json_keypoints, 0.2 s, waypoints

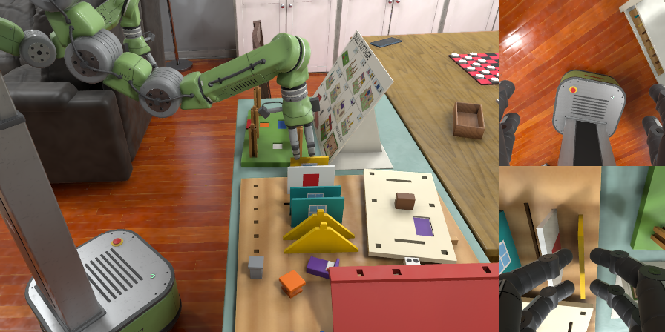R 413 -594 123, 11 -11 -99, 71 70 1, 16, tips 18 -16 146, 18 16 146, -18 16 147, -18 -16 146. L 401 124 128, 0 0 -100, 17 -98 0, 126, tips 18 74 147, 18 -74 147, -18 -74 147, -18 74 147. Base. Camera -278 -1128 679, 56 60 -57, 71 -71 -4
{"right": {"points": [399.4, -581.1, 241.2, 400.3, -606.9, 122.6, 426.1, -581.7, 122.8], "thumb": [18.5, -16.1, 146.5], "index": [18.4, 16.0, 146.2], "middle": [-18.4, 15.8, 146.6], "ring": [-18.4, -15.8, 146.3]}, "left": {"points": [400.7, 124.1, 247.7, 413.2, 51.9, 127.8, 387.9, 195.8, 127.5], "thumb": [18.4, 74.0, 146.6], "index": [18.4, -74.1, 146.5], "middle": [-18.4, -74.1, 146.5], "ring": [-18.4, 74.1, 146.5]}, "base": [0.0, 0.0, 0.000]}

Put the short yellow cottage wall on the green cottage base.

{"right": {"points": [399.2, -580.4, 239.9, 400.2, -606.6, 121.5, 425.9, -581.3, 121.6], "thumb": [18.5, -15.9, 146.4], "index": [18.4, 16.9, 146.7], "middle": [-18.4, 16.6, 146.4], "ring": [-18.4, -15.7, 146.3]}, "left": {"points": [400.5, 124.2, 247.7, 412.9, 52.0, 127.8, 387.6, 195.9, 127.5]}, "base": [0.1, -0.1, 0.000]}
